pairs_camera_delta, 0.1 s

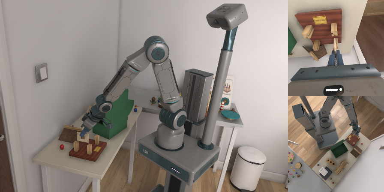R -315 196 1137, -56 72 40, -22 34 -92, 3. Base. Camera 758, 9 -93 -37

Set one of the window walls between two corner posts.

position x=+0 y=+1 z=+1 rotation rx=+0.0 ry=+0.1 rz=+0.0 grip=-3 | base forward=+0 left=+0 turn_left=+0.0
